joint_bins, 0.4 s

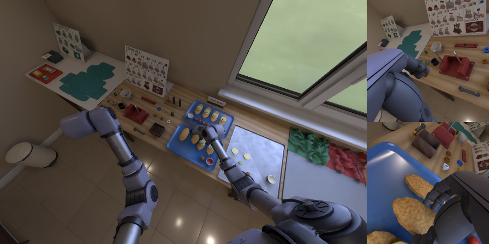R joints 6 8 85 32 -62 -42, 490 -260 59, 0 0 -100, 81 58 0, 48, tips 15 15 124, 23 77 126, 5 77 125, -12 41 59, -27 39 54. L joints 37 -18 97 -18 -96 -2, 608 166 390, 0 0 -100, -100 0 0, 96, tips 15 12 123, 26 -105 124, 5 -106 125, -16 -106 122, -40 -102 103. Torso joints 758. Base. Camera 219 -28 913, 44 -20 -88, -42 -91 0

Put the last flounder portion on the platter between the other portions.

138 118 98 124 146 117 88 127 129 129 128 128 128 128 128 128 128 128 128 128 129 127 128 128 128 128 128 128 255 128 128 128 128 128 128 128 128 128 128 128 128 128 128 128 128 128 128 128
